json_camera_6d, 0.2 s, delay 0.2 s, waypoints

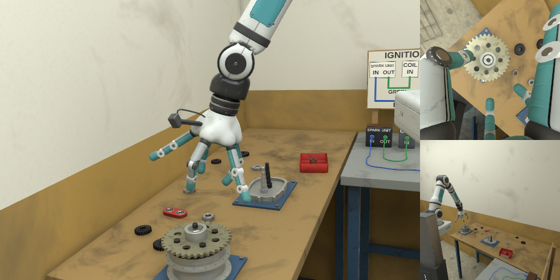R -12 81 883, -25 93 28, 46 -14 88, 92, tips 0 -54 146, 111 -36 131, 31 44 146, -32 44 147, -112 -36 130. Camera 540, -8 -96 -27
{"arm": {"position": [-0.012, 0.081, 0.883], "rotation": [-0.853, -0.350, 0.388, 0.457, -0.141, 0.878], "gripper": 0.092, "thumb": [0.000, -0.054, 0.146], "index": [0.111, -0.036, 0.131], "middle": [0.031, 0.044, 0.146], "ring": [-0.032, 0.044, 0.147], "little": [-0.112, -0.036, 0.130]}}

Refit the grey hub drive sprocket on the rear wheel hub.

{"done": true}
